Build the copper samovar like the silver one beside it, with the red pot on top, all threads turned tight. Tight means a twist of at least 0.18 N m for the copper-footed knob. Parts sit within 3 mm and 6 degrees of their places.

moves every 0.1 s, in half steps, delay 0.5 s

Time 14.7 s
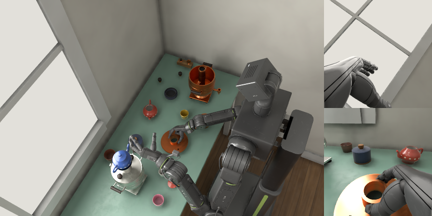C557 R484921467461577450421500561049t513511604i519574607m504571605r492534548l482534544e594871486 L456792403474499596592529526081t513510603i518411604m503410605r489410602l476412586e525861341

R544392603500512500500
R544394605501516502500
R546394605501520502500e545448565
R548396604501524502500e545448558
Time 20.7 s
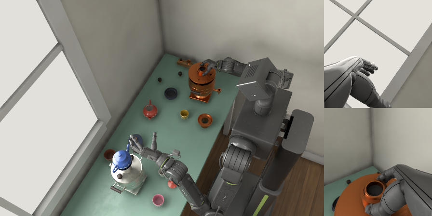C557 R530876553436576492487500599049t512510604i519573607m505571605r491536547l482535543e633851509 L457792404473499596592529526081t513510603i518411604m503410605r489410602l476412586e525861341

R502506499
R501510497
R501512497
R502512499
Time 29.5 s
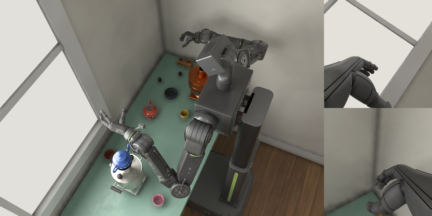C557 R502856593440580497485492599036t513515604i520563605m505564605r491534555l482533550e604836551 L422792436474499596592529526081t513510603i518411604m503410605r489410602l476412586e490861373

R469614527519474470500
R471616531520472466500e450502532
R475610532521470463500e445502531
R479604532521470463500e441506526
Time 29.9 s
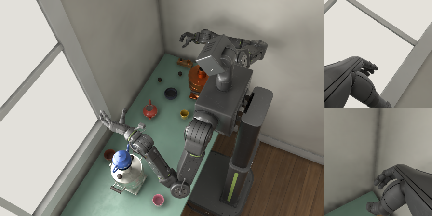C557 R501860593443582498482491598036t513515604i520563605m505564605r491534555l482533550e603836552 L422792436474499596592529526081t513510603i518411604m503410605r489410602l476412586e490861373

R482596534519470464500
R484590533519470464500
R486584532517470464500
R488580532517470464500
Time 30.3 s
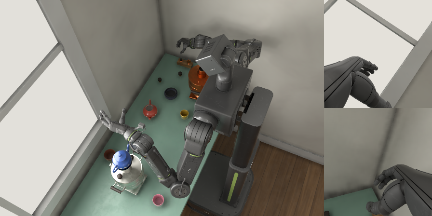C557 R497878598457590499467485593036t513515604i520563605m505564605r491534555l482533550e595837557 L422792436474499596592529526081t513510603i518411604m503410605r489410602l476412586e490861373

R490574533517468464500
R493568534517468464500
R495564535517468464500
R498558537517468464500
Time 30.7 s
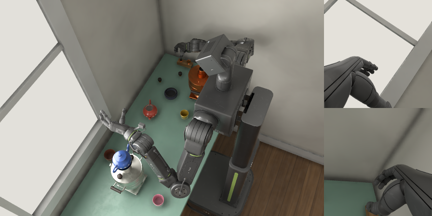C557 R494893604476597504450484585036t513515604i520563605m505564605r491534555l482533550e586839560 L422792436474499596592529526081t513510603i518411604m503410605r489410602l476412586e491861373

R503552539517470464500
R508544542516470467500
R516532541514476472500
R519520536512480479500
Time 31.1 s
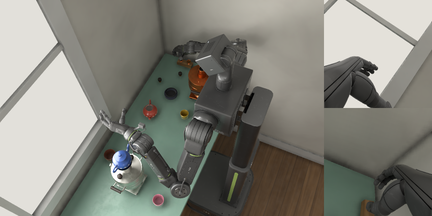C557 R493906609494599510433488574036t513515604i520563605m505564605r491534555l482533550e577841561 L422792436474499596592529526081t513510603i518411604m503410605r489410602l476412586e491861373

R515508525508488487500
R509502514
hold
hold
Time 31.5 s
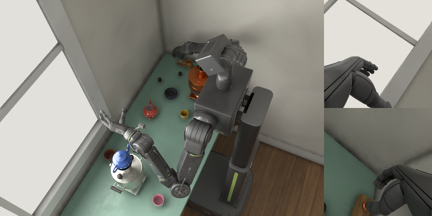C557 R494914616510598519420496560036t513515604i520563605m505564605r491534555l482533550e568841562 L422792436474499596592529526081t513510603i518411604m503410605r489410602l476412586e491861373

hold
hold
R503512501t500505500i500495500m500495500
R505528502
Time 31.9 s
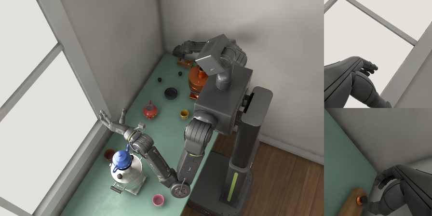C557 R496916620516596524416500555036t513515604i520563605m505564605r491534555l482533550e566841563 L422792436474499596592529526081t513510603i518411604m503410605r489410602l476412586e491861373

R506540504i500495500
R506544506t500504500i500495500m500495500
R506542506t500504500i500495500m500495500
R506536506t500504500i500495500
R506524504t500505500i500495500m500495500
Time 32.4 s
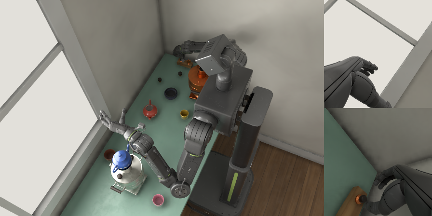C557 R496917621516596524416500555032t513517605i520561605m505561605r491534555l482533550e565841562 L422792436474499596592529526081t513510603i518411604m503410605r489410602l476412586e491861373

Rt500504500i500495500m500495500
Rt500504500i500495500m500495500
Rt500499500i500494500m500495500
Ri500494500m500495500
